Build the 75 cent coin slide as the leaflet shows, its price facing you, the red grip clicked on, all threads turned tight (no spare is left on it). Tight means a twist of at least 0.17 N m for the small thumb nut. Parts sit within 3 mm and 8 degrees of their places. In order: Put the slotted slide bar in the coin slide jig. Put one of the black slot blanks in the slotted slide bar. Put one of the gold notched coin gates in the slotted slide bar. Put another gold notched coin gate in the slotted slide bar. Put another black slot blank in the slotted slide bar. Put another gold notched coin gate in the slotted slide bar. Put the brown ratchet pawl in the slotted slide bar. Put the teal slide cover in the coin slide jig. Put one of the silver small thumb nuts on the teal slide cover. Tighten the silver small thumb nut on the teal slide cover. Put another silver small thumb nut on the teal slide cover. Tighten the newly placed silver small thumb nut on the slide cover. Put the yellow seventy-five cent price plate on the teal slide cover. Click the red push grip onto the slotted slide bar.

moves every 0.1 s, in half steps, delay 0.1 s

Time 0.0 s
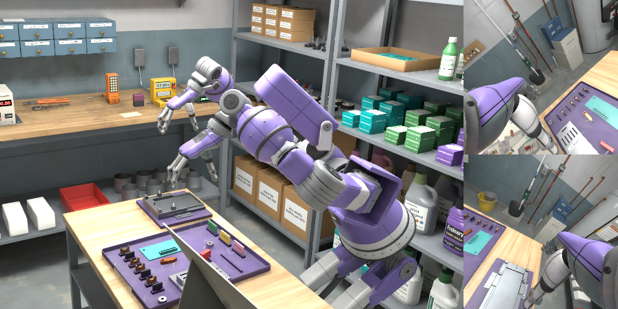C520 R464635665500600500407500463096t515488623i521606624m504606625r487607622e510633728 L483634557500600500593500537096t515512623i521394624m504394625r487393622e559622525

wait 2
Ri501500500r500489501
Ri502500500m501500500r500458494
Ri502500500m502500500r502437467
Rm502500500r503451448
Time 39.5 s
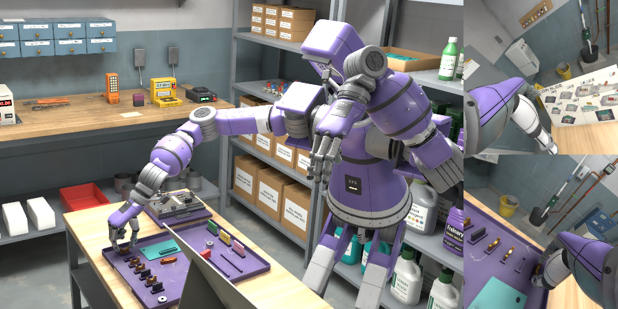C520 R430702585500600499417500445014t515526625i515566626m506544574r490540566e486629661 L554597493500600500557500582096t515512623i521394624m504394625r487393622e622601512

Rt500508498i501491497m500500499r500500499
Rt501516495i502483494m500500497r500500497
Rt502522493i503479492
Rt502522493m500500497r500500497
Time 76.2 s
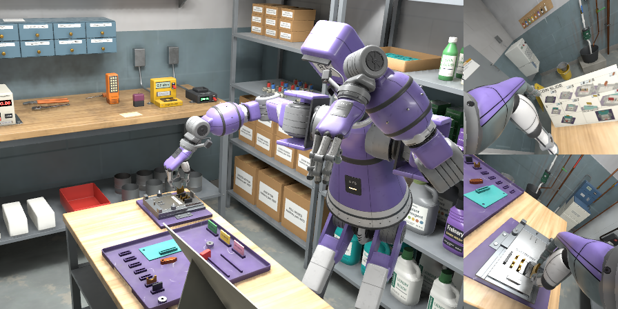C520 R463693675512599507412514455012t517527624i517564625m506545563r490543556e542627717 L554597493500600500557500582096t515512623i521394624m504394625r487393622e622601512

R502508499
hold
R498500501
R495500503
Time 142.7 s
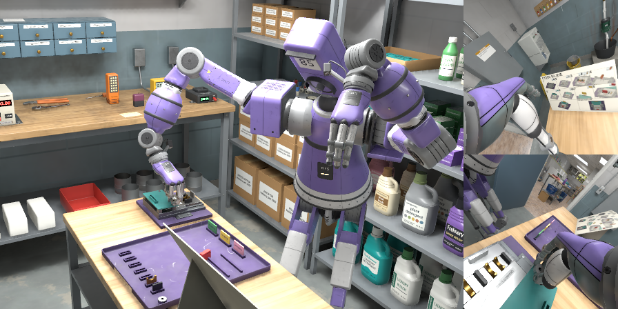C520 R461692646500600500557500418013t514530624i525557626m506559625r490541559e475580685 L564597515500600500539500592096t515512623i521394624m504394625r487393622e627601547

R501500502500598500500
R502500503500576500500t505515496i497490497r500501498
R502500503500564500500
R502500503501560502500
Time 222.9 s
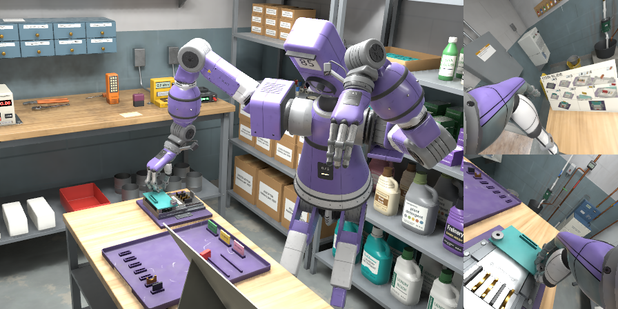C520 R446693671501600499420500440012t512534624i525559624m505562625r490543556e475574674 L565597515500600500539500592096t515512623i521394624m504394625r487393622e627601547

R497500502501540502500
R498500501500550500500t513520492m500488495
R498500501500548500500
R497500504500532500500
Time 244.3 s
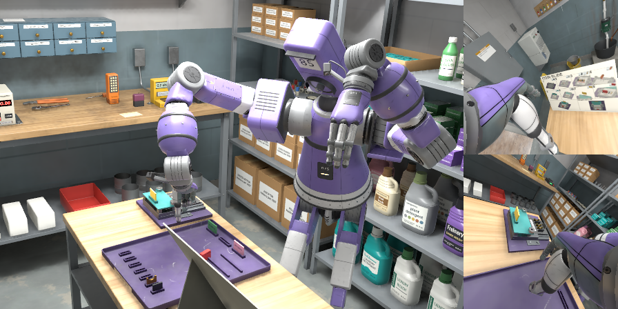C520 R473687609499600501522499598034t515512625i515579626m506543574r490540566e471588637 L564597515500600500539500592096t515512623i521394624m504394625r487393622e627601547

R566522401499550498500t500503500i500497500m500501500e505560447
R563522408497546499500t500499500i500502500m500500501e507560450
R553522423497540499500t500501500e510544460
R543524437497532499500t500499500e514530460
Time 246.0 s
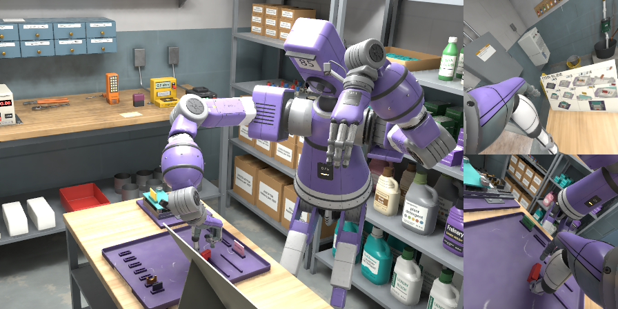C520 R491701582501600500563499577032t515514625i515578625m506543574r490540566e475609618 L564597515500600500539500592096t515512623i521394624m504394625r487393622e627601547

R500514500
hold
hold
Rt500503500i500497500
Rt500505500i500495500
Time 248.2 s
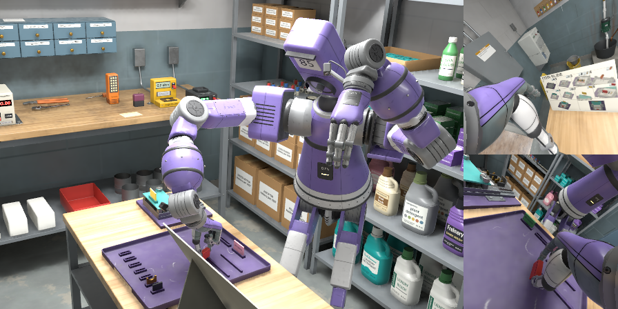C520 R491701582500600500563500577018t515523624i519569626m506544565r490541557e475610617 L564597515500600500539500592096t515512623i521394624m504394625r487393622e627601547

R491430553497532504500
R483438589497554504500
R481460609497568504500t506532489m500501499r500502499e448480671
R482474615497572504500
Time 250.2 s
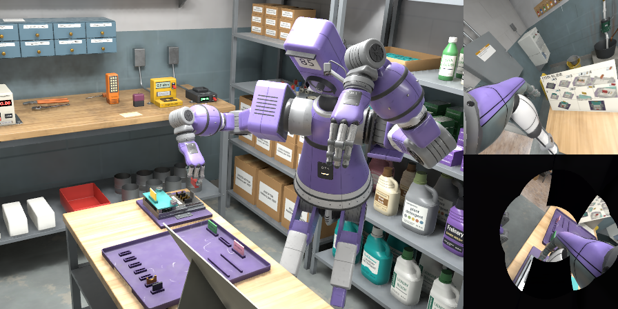C520 R476685671491599514551517415019t520524624i519569626m506545562r490544555e518648730 L564597515500600500539500592096t515512623i521394624m504394625r487393622e627601547

hold
hold
hold
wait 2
R495506496499496503500t502532489
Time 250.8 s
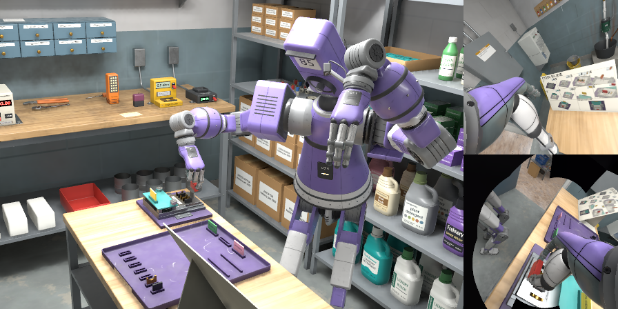C520 R476687670491598515550517415019t520524624i519569626m506545562r490544555e519648729 L564597515500600500539500592096t515512623i521394624m504394625r487393622e627601547

R493514492497492506500
R494516494
R499512498
R504508503
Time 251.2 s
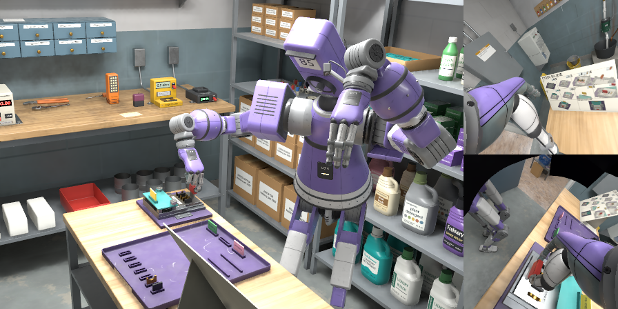C520 R475689669487598513553518417019t520523624i519569626m506545562r490544555e518649729 L564597515500600500539500592096t515512623i521394624m504394625r487393622e627601547

hold
R497502499
R492500498
R494500501
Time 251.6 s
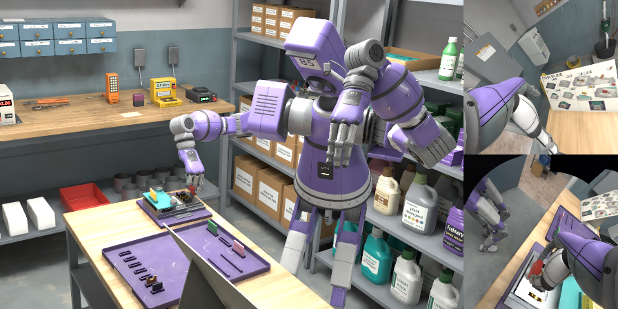C520 R475690669487598513553518417019t519524624i519569626m506545562r490544555e518650729 L564597515500600500539500592096t515512623i521394624m504394625r487393622e627601547

R495500507
R496504509494500497500
R497506506487500493500
R498508505486500492500
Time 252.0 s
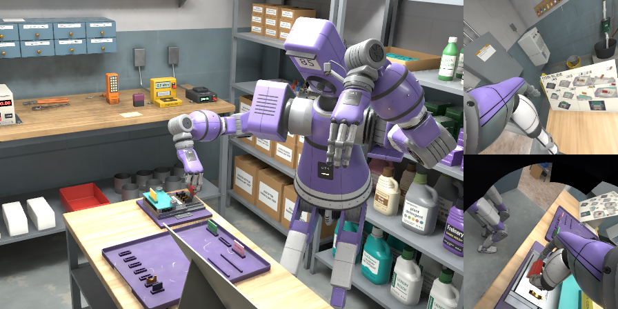C520 R474691671490599508553512416019t519524624i519569626m506545562r490544555e520650729 L565597515500600500539500592096t515512623i521394624m504394625r487393622e627601547

R498508505487500493500
R499506503491500496500
hold
hold
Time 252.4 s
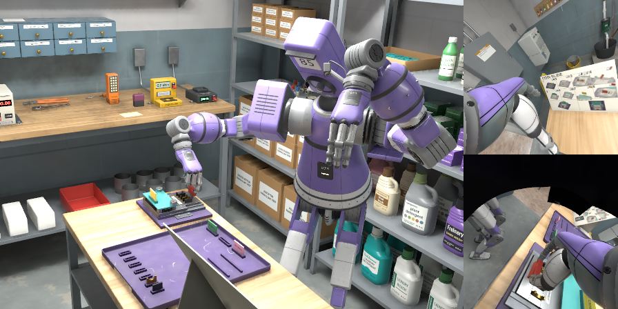C520 R474692671493600502554505416019t519524624i519569626m506545562r490544555e521652728 L564597515500600500539500592096t515512623i521394624m504394625r487393622e627601547

hold
R500508500496500497500
R500516500493500495500
R500522500493500495500
R500522500
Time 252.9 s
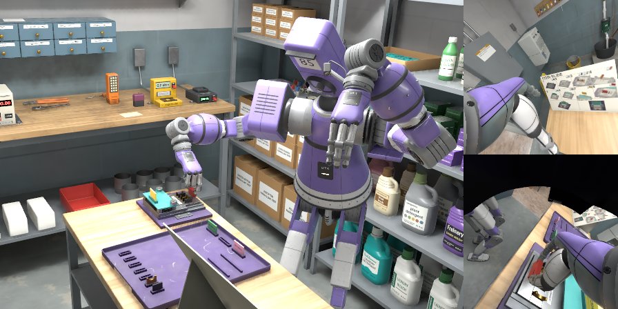C520 R474693671495600499554502416019t519524624i519569626m506545562r490544555e521653728 L564597515500600500539500592096t515512623i521394624m504394625r487393622e627601547

R499520498
R499526498
Rt499532489
hold
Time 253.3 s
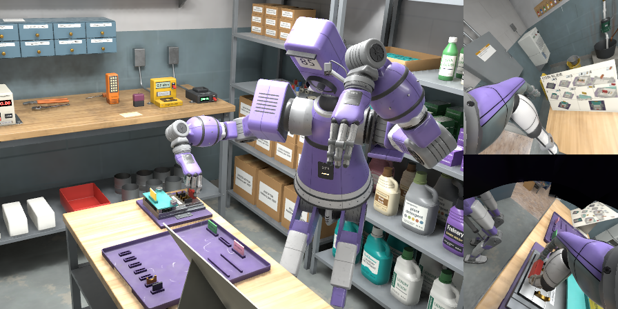C520 R475695671496600497554500416019t520523624i519568625m506545562r490544555e521654728 L565597516499600500539500592096t515512623i521394624m504394625r487393622e627601547

R498512501
R498502501
R497496499
R497492499
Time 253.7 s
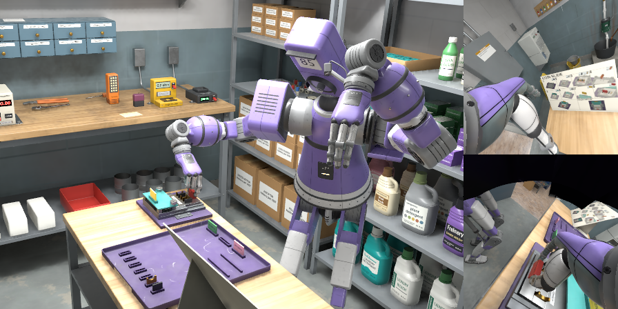C520 R475695671496600498554500416019t519523624i519568625m506545562r490544555e522653728 L565597515500600500539500592096t515512623i521394624m504394625r487393622e627601547

R497492499
hold
hold
hold
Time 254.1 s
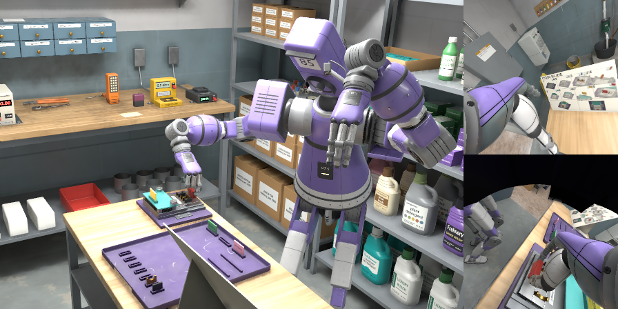C520 R474694671496600498554500416019t519523624i519568625m506545562r490544555e521653728 L565597515500600500539500592096t515512623i521394624m504394625r487393622e627601547

hold
R500506500
R500512500
R499510498
hold
R497506499
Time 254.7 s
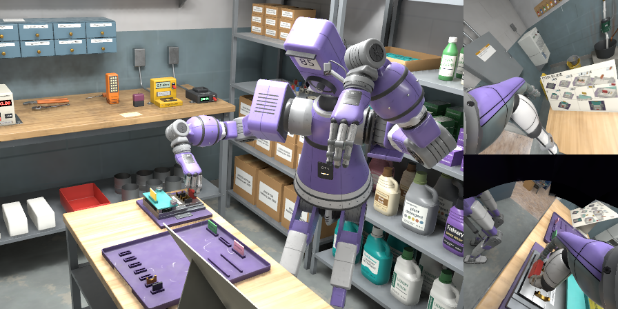C520 R475695671496600498554500416019t519523624i519568625m506545562r490544555e522653728 L565597515500600500539500592096t515512623i521394624m504394625r487393622e627601547

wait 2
Rt500517496i500484495
Rt500501500i500499500
Rt500499500i500501500
Rt500499500i501501500
Rt500499500i501502500
Rt500498500i501502500
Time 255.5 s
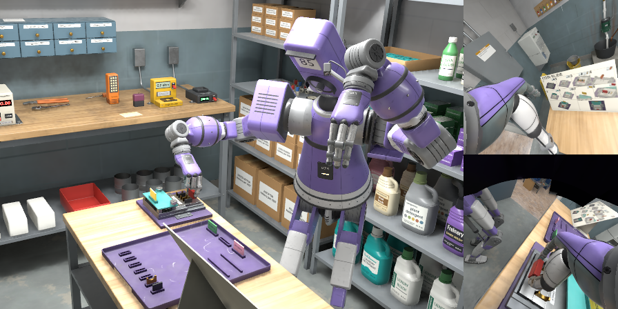C520 R474696671496600498554500416023t519520625i519571626m506545562r490544555e521653728 L564597515500600500539500592096t515512623i521394624m504394625r487393622e627601547

Rt498492500i499508500m500499504r500498504
Rt497494500i497507500m500498507r500499505
Rt497497500i497505500m500498507r500499505
Rt498500500i498501500m500500506r500499505
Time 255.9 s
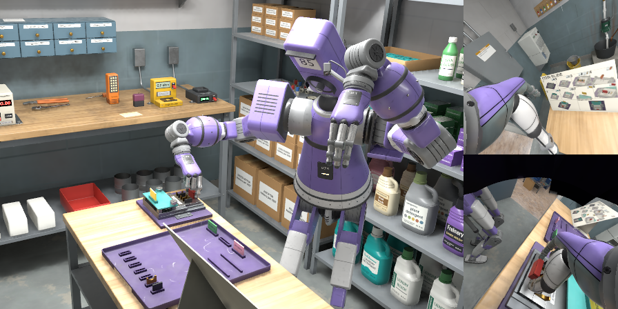C520 R474696671496600498554500416032t517514625i517578626m506543569r490542560e521654728 L564597515500600500539500592096t515512623i521394624m504394625r487393622e627601547

R500492500i498500500m500500505r500499505
R500480500501500497500t499500500r500499504
R500458500
R500432500503500496500r500499501
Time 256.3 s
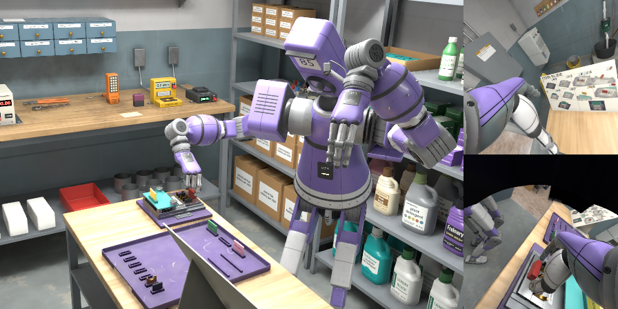C520 R474691671497600498554500416032t515514625i515578626m506543574r490541565e520652728 L564597515500600500539500592096t515512623i521394624m504394625r487393622e627601547

R500410500503500496500e473456513
R500398500502498495500e468440516
R499398498
R499408498501500497500
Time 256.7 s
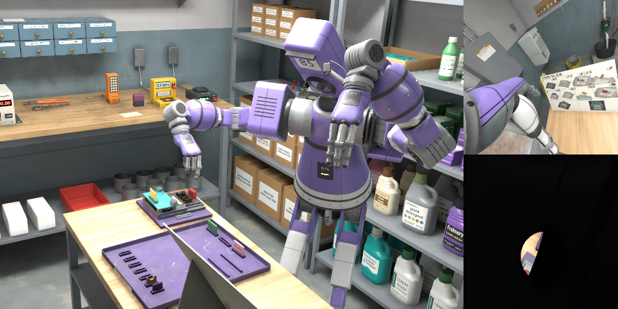C520 R474671671500600499554500416032t515514625i515578626m506543574r490540566e514642731 L564597515500600500539500592096t515512623i521394624m504394625r487393622e627601547

R500430500
R500452500e486468503
R500472500e493476504
Re497486502
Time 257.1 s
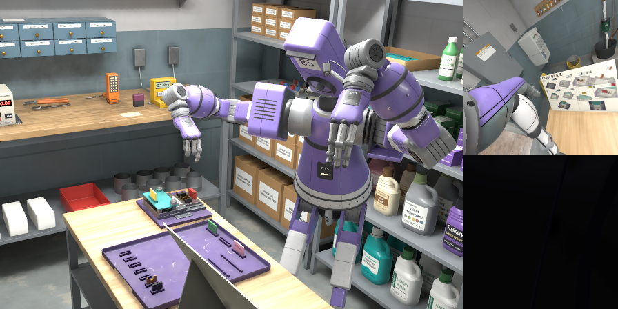C520 R474660671500600500554500416032t515514625i515578626m506543574r490540566e512636732 L564597515500600500539500592096t515512623i521394624m504394625r487393622e627601547

R500498500
hold
hold
hold
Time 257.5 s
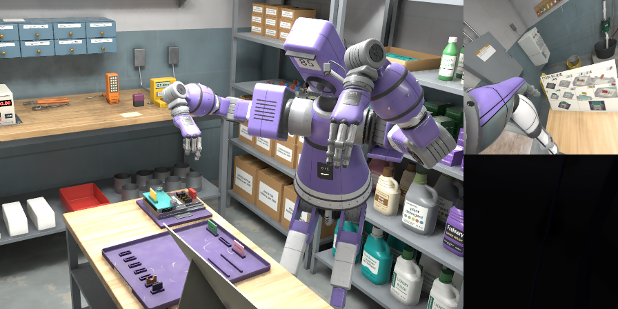C520 R474660671500600500554500416032t515514625i515578626m506543574r490540566e512636732 L564597515500600500539500592096t515512623i521394624m504394625r487393622e627601547

hold
hold
hold
hold
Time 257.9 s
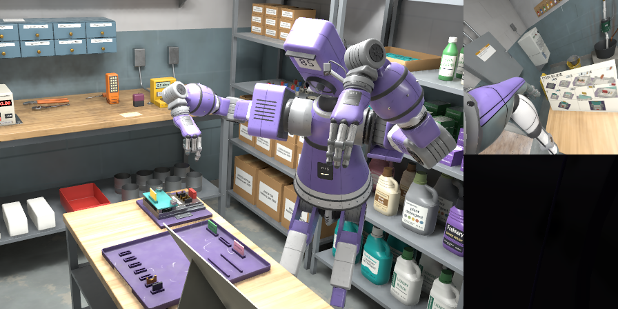C520 R474660671500600500554500416032t515514625i515578626m506543574r490540566e512636732 L564597515500600500539500592096t515512623i521394624m504394625r487393622e627601547

hold
hold
hold
hold
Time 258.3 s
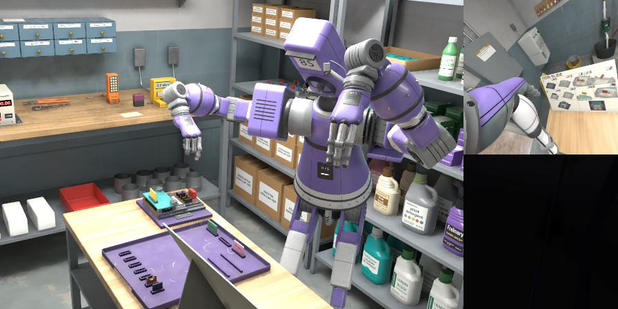C520 R474660671500600500554500416032t515514625i515578626m506543574r490540566e512636732 L564597515500600500539500592096t515512623i521394624m504394625r487393622e627601547

done
